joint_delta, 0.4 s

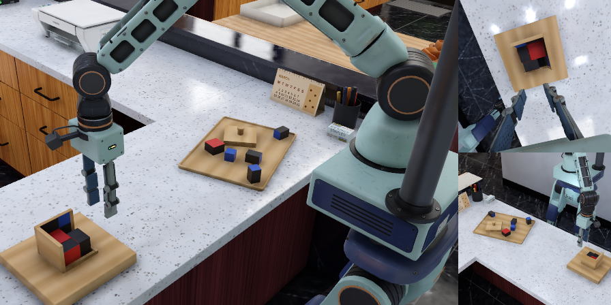R joints -29 51 18 86 -20 46 -35, 455 369 134, 0 -1 -100, 100 -1 0, 46. Torso joints 411. Base. Camera -278 881 793, 53 -67 -52, -75 -65 7

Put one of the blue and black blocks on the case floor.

R584428481670505399500500 B500500500
